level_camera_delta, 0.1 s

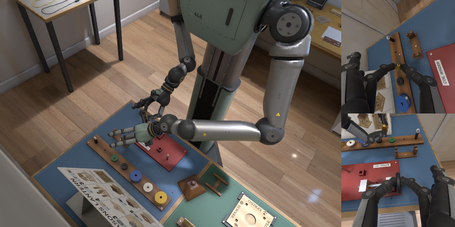R -15 956 700, -51 67 -54, -74 -2 67, 3, tips 0 -11 144, 23 78 145, 0 10 146, -23 86 142. L -96 932 554, -70 71 9, 67 61 42, 11, tips 0 16 144, 23 -86 141, 0 -13 146, -23 -86 141. Base. Camera 1847, 8 79 60, 100 -9 0

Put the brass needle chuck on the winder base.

R500500500500500500497t500523486i500500500m500464476r500502498 L533500507467541506489t500475487i500504503m500537476r500504503 B500500500
